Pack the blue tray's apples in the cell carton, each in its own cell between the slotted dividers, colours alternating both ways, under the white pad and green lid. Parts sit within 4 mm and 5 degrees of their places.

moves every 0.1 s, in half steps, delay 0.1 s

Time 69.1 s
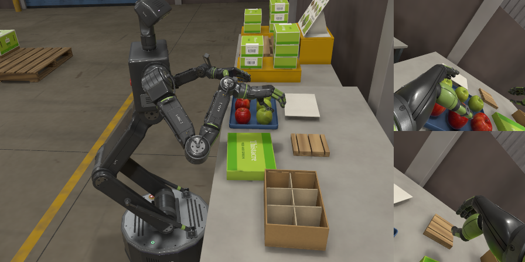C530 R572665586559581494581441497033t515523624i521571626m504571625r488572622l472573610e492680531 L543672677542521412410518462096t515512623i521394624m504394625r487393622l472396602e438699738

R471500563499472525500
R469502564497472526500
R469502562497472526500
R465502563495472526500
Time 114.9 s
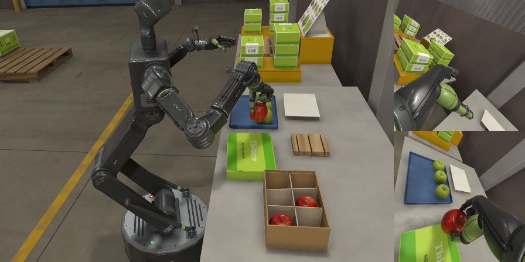C530 R555666582500600500571500570041t515509624i515584625m506545563r490543556l478542551e494655519 L537649749585522452448519417096t515512623i521394624m504394625r487393622l472396602e421688747

R503496393500504500500
R503496393500504500500
R503496393498504501500
R503496394498504501500
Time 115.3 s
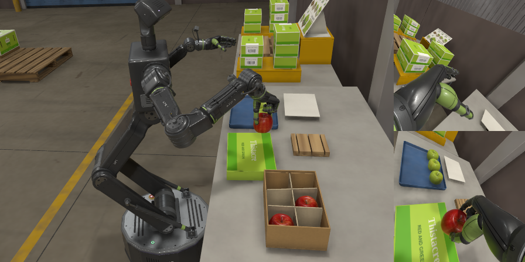C530 R556666557500600500573500568041t515509624i515584625m506545563r490543556l478542551e479647510 L537649749585522452448519417096t515512623i521394624m504394625r487393622l472396602e421688747

R503496394500504500500
R503496394500504500500
R503496394500504500500
R503498394500504500500
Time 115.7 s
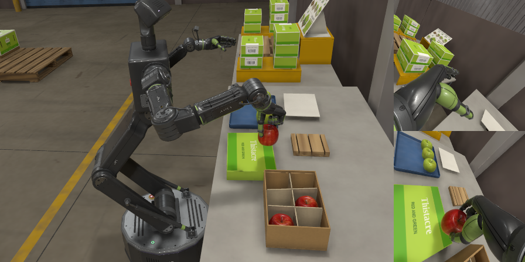C530 R557665533500600501575500566041t515509624i515584625m506545563r490543556l478542551e470638506 L537649749585522452448519417096t515512623i521394624m504394625r487393622l472396602e421688747

R503498394498504501500
R503496394498504501500
R503496394498504501500
R503498394498504501500e545520516
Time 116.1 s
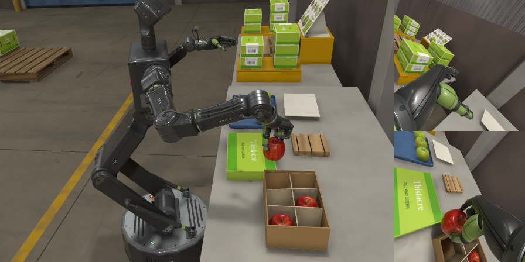C530 R558665509500600501577499563041t515509624i515584625m506545563r490543556l478542551e472639506 L537649749585522452448519417096t515512623i521394624m504394625r487393622l472396602e421688747

R504502405498504501500
R501510435
R501522470
R501520489
